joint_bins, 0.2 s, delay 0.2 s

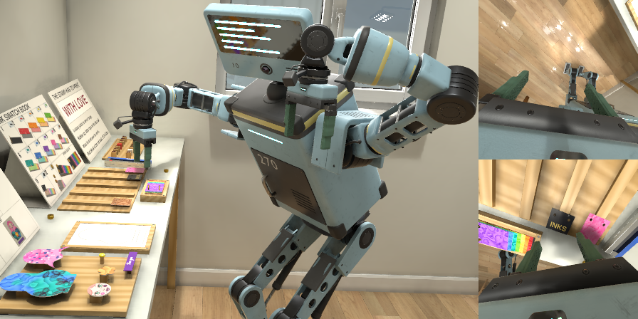R joints 134 85 -97 125 -87 92 37, 389 -405 876, 1 1 -100, 5 -100 -1, 68. L joints 33 122 37 117 -43 103 -137, 327 338 1134, 0 0 -100, 0 -100 0, 110. Torso joints 327. Base. Camera 1059 1113 1378, -56 -78 -28, -82 56 7

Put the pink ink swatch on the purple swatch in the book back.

121 137 127 119 123 121 148 165 128 128 128 128 128 128 128 255 128 128 128 128
